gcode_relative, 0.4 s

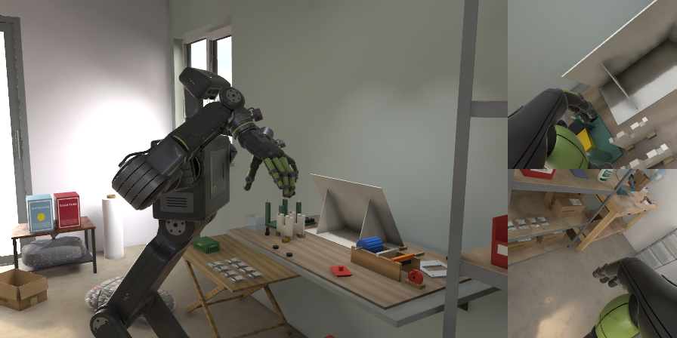R 325 -329 387, 0 0 -100, 94 -34 0, 96, tips 15 -12 123, 21 106 124, 4 106 125, -13 107 122, -28 104 102. L 237 547 260, 1 -1 -100, -71 -70 0, 64, tips 15 -7 124, 23 -86 125, 7 -87 126, -10 -40 66, -21 -39 59. Base. Camera 513 -1300 571, -22 97 -14, 97 22 0

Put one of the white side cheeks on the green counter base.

T1 G91 G1 X0.3 Y0.0 Z-0.1
T2 G91 G1 X41.1 Y0.7 Z-43.3 A-0.1 B0.6 C0.5 S30.9
T2 M100 (thumb) 0.0 -14.4 0.1
T2 M100 (index) 0.3 13.2 0.1
T2 M100 (middle) 0.0 14.1 0.1
